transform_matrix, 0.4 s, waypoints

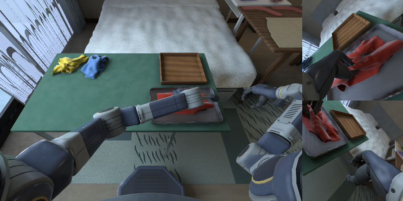R 437 -487 890, 0 0 -100, 91 42 0, 38, tips 14 21 124, 21 73 125, 4 73 125, -13 74 122, -28 76 109. L 457 -167 845, -3 0 -100, -100 1 3, 0, tips 15 -35 126, 23 -51 126, 4 -50 125, -13 -48 122, -28 -49 109. Base. Head 0 57. Camera 72 -3 1451, 56 0 -83, 0 -100 0
right matrix: -0.418 0.909 0.001 0.437 0.909 0.418 -0.001 -0.487 -0.002 0.000 -1.000 0.890; gripper: 0.038; thumb: 0.014 0.021 0.124; index: 0.021 0.073 0.125; middle: 0.004 0.073 0.125; ring: -0.013 0.074 0.122; little: -0.028 0.076 0.109
left matrix: -0.007 -1.000 -0.027 0.457 -1.000 0.007 -0.004 -0.167 0.004 0.027 -1.000 0.845; gripper: 0.000; thumb: 0.015 -0.035 0.126; index: 0.023 -0.051 0.126; middle: 0.004 -0.050 0.125; ring: -0.013 -0.048 0.122; little: -0.028 -0.049 0.109
base: 0.000 0.000 0.000
head: -0.001 0.999

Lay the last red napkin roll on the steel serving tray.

right matrix: -0.418 0.909 0.001 0.437 0.909 0.418 -0.001 -0.486 -0.002 0.001 -1.000 0.890; gripper: 0.039; thumb: 0.015 0.021 0.124; middle: 0.004 0.074 0.125; ring: -0.012 0.074 0.122
left matrix: -0.006 -0.994 0.113 0.446 -1.000 0.005 -0.004 -0.167 0.003 -0.113 -0.994 0.841; thumb: 0.018 -0.063 0.115; index: 0.020 -0.037 0.120; middle: 0.004 -0.045 0.123; ring: -0.013 -0.047 0.122
